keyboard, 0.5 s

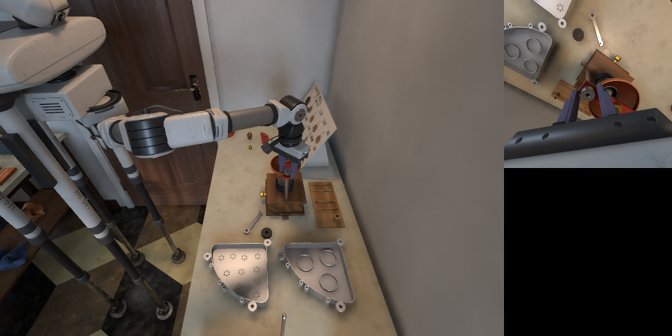R 90 558 598, -1 100 -1, -72 0 69, 33. Base. Camera 786, -3 67 74, 100 5 0

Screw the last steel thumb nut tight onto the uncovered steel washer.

> q35
